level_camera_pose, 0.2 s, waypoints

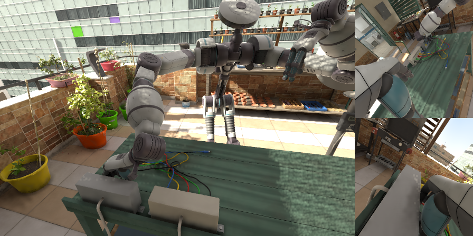R -260 525 447, -18 98 3, -93 -17 33, 0, tips 21 46 132, 27 71 136, 8 56 79. L 489 174 693, 1 100 0, 77 -1 64, 119, tips 22 14 152, 30 -130 154, 6 -130 154. Base. Camera 568, -2 47 88, 100 4 0
R435631362482598503407483533000t500500500i500500500m500500500 L622544423501600500577499564119t500500500i500500500m500500500 B500500500

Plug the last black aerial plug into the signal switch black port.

R435632361483598503407483532000t507522487i505476484 L622544422501600501577499564119
